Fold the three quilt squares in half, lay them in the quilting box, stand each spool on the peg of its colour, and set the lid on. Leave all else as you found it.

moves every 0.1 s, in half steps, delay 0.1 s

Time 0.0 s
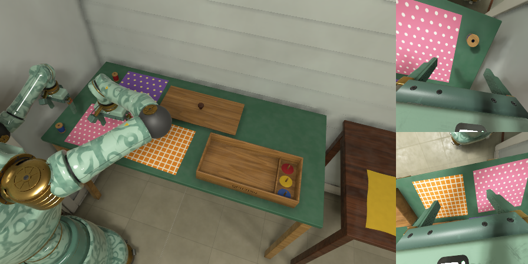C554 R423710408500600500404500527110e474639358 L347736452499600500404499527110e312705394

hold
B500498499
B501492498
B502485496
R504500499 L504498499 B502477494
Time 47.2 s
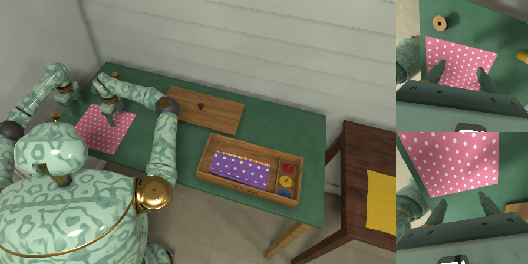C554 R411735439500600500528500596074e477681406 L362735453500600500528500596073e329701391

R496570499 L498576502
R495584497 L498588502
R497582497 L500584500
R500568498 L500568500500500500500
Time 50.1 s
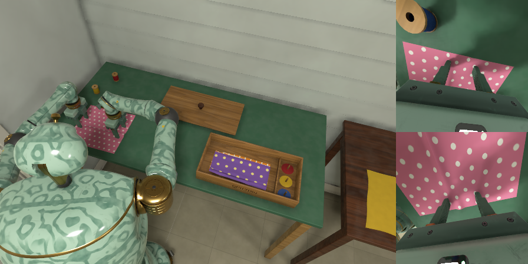C554 R410760438500600500528500596059e475695407 L361761454500600500528500596051e331715389

hold
R500506500500500498492 L500506498498500500492
hold
R502504500500500500492 L500506500500500500492
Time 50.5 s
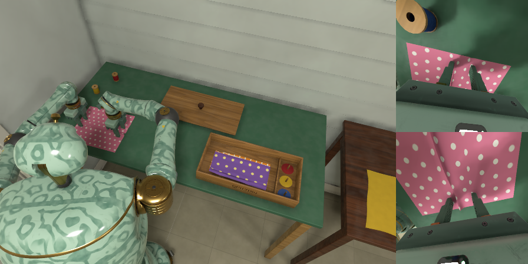C554 R410760438500600500528500596045e475695407 L361761453500600500528500596036e331715389

hold
R502504500500500500492 L498506498498500500492
R502506500
R500506500500500498492 L500508500500500500492
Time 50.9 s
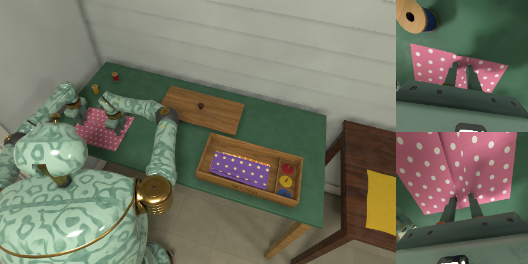C554 R410760438500600500528500596030e475695407 L361761453500600500528501596021e331715389

hold
R502504500500500500492 L500506498498500500494
hold
R502506502500500500493 L500508498500500500497
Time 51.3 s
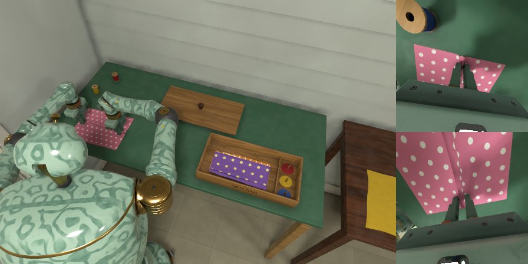C554 R410760438500600500528500596016e475695407 L361761454500600499528501596008e331715389

hold
R502504500500500498497 L498506498498500500497
hold
R500506500500500500497
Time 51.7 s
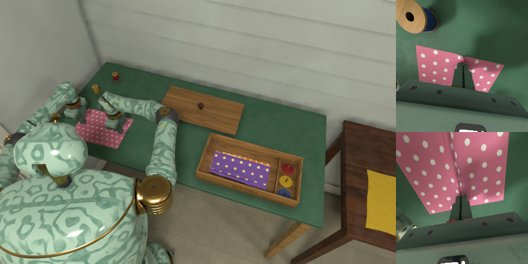C554 R410760438500600500528500596002e475694407 L361761454500600500528501596001e331715389

L500508498
hold
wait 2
R502498500 L500500498
R502488500 L498492498
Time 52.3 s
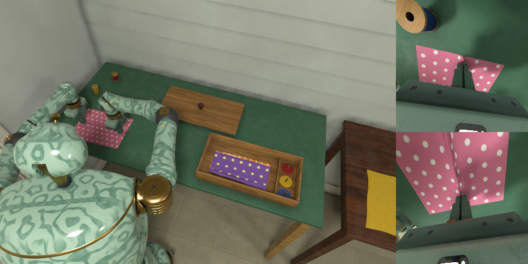C554 R410760438500600500528500596002e475694407 L361761453500600500528501596001e331715389

R500470500 L498472500
R500452500 L500452500
R500436500 L502436498
R500426500498500500500 L500426498
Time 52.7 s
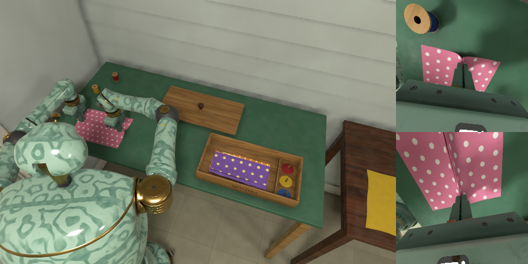C554 R410753438500600500528500596002e476689407 L361754454500600499528501596001e330710390

R500418498 L500418498
R500414498 L500414498
R500410500 L500410498502500500500
R500410500 L500410500
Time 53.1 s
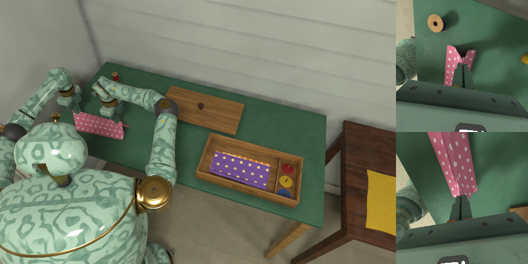C554 R410735438500600500528500596002e476678405 L361737454500600499528501596001e330699392

R500414500 L500416498
R500422498 L502422498
R500440500 L500440498
R500462498 L500460500
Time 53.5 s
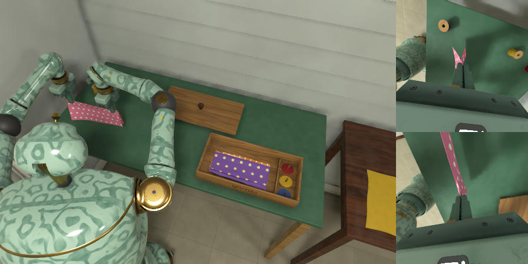C554 R410718438500600500528500596002e474668403 L361719454500600500528500596001e331687392

R500482500 L500482500
hold
hold
hold
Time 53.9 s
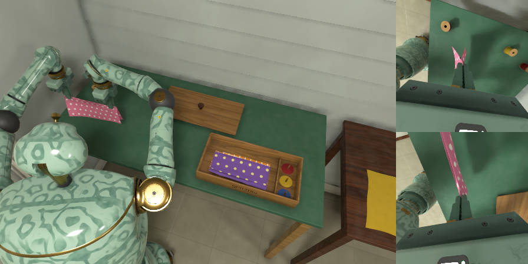C554 R410714439500600500528500596002e473667403 L361716454500600500528500596001e332685392

hold
hold
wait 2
B500498494
B499494483
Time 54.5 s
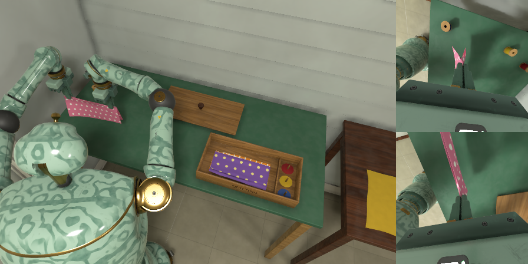C554 R411715439500600500529500596002e474667402 L362716454500600500528500596001e333685393

B499489470
B499484458
B498480448
B497477439
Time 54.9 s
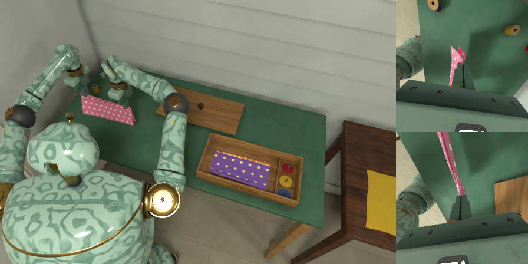C554 R434715438500600500539500592002e493667395 L387716459500600500539500592001e351685401

B497474431
B496472425
B496471423
B496471422
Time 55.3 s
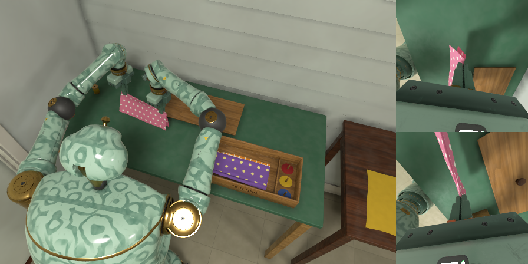C554 R471715431500600499556501583002e516667381 L429716461500600500556500583001e377685410

B496472424
L498498498500502498500 B496472425
B497474432
B498477439
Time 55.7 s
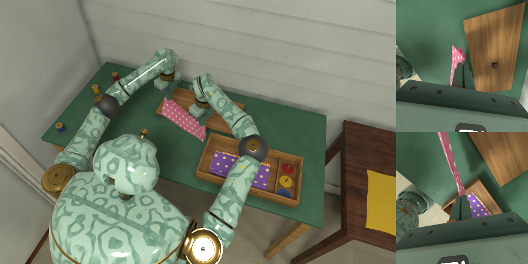C554 R518715411499600500575501567002e552667347 L484716450500600500575500566001e426685414

B498481448
B498484457
B499489469
B499493482
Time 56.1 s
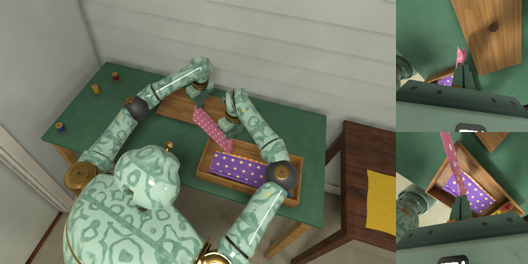C554 R539715397499600500583501556002e565667329 L511716439500600500583500556001e449685411

hold
hold
hold
hold
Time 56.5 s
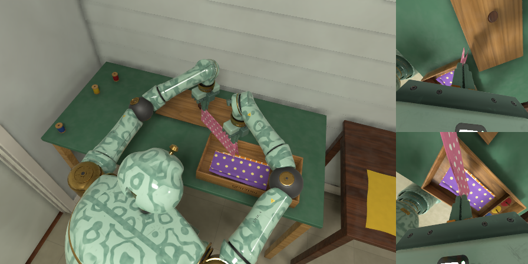C554 R540715395500600500583500555002e566667327 L513716439500600500584500555001e451685411

hold
hold
hold
hold
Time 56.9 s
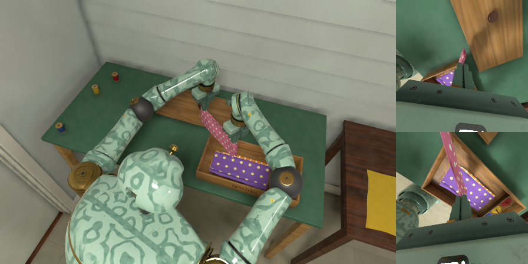C554 R541715395500600500583500555002e566667327 L513716439500600500584500555001e451685411

hold
hold
hold
hold
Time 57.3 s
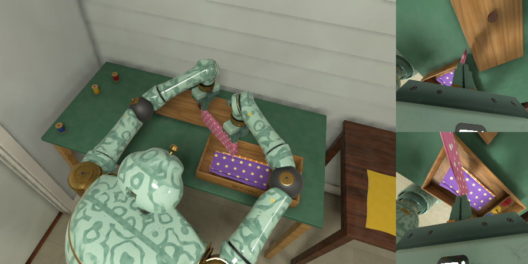C554 R541715395500600500583500555002e566667327 L513716439500600500584500555001e451685411

hold
hold
hold
R506498490500496500500 L500498484500496500500
R515500478500490500500 L504498464500490500500
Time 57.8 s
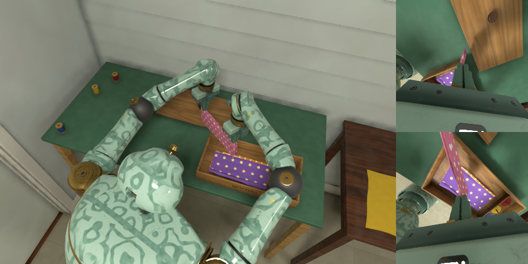C554 R541715395500600500583500556002e566667327 L513716437500600500583500556001e451685411

R528500463500482500500 L508498437500482500500
R540498450500474500500 L511500413500474500500
R546498440500470500500 L512500399498470500500
R547500438500468500500 L514500392498468500500
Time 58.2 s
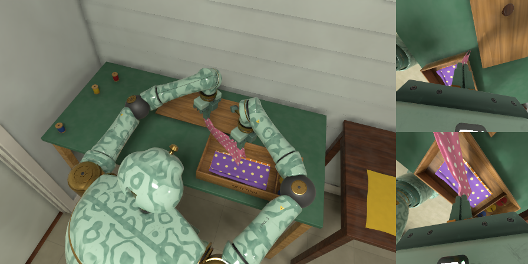C554 R549715385500600500572500570002e575666317 L516716421501600501572499569001e447683412

R549502437498468500500 L514498392498466500500
R549500437498468500500 L514498392498466500500
R549498437500468500500 L514500390498466500500
R548500440500468500500 L514500390498468500500e529474481
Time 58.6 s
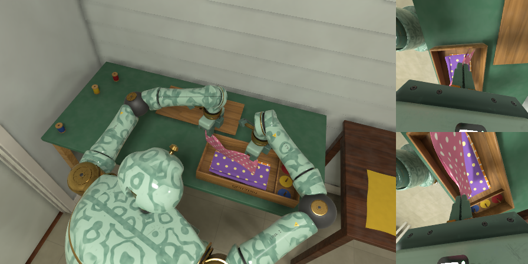C554 R560715372500600500553500585002e584666303 L519716398500600501553499585001e449677410

R548504440498468500500 L513502394498468500500e530480481
R543510445498472500500 L513510403498470500500
R533530457500478500500 L510530428500478500500
R521550475500486498500 L508548455500486500500
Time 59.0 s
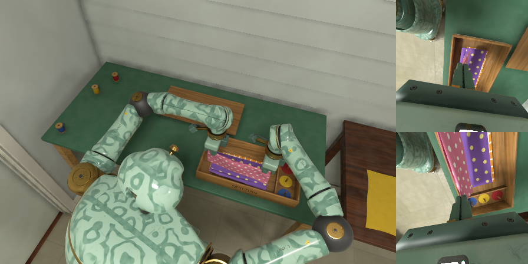C554 R569718361499600500535500594002e589668291 L521719379500600501535499594001e455674406

R511566495 L505564485
R507570515500498500500 L507570511
R512562534 L510564533
R517554545 L515554548
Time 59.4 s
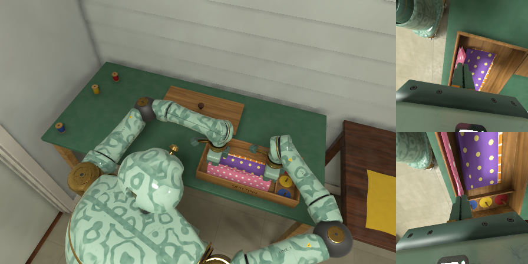C554 R572732364500600500532501595002e590675293 L523733380500600500532500595001e457684407

R518550551 L516550554
R516552554 L516552554
R518552551 L518552551
R518554551 L518552551
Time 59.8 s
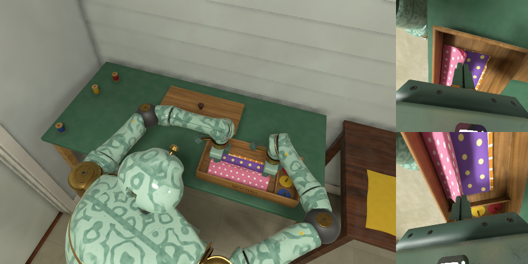C554 R576744375499600499532501595002e588681303 L527745391500600500532500595001e457693408

R517552549 L516552550
R515546546 L515546546
R512534534 L512534534
R507522521 L507522523
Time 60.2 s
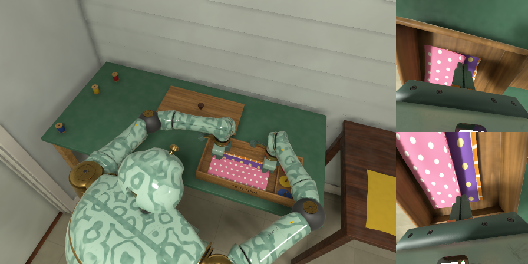C554 R579754384499600500532501595002e584687312 L530755401499600500532501595001e458701407

R502508510 L503508512
R498502502500500498500
hold
hold
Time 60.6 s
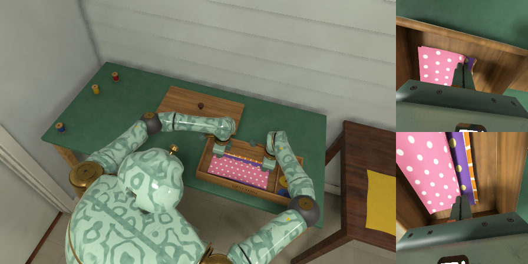C554 R579755386500600500532500595002e583688314 L531756402500600500532500595001e458702406

hold
hold
R500496500
L500496500
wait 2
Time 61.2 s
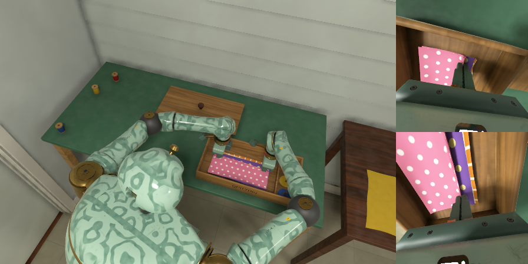C554 R579755386500600500532500595002e583688314 L531756402500600500532500595001e459702406

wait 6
L500500498500498500500
hold
hold
hold
hold
hold
R500498498500500500518 L498498500500500500518
